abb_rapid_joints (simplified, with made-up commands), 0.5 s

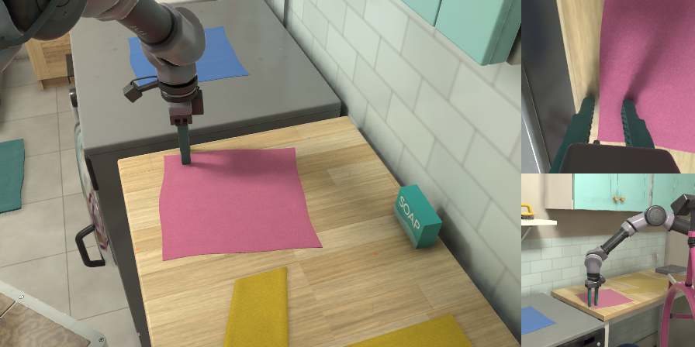R joints -93 65 8 68 -24 56 53, 135 622 863, 0 0 -100, 57 -82 0, 27. Camera 600 5 1514, -32 66 -68, 89 45 2
MoveAbsJ [-92.7,65.0,7.7,67.9,-24.4,55.7,53.2], v10, fine, tool0;
g_MoveTo 27.1;

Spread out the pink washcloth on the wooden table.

MoveAbsJ [-92.4,64.9,7.9,68.7,-24.1,54.9,53.3], v10, fine, tool0;
g_MoveTo 5.6;
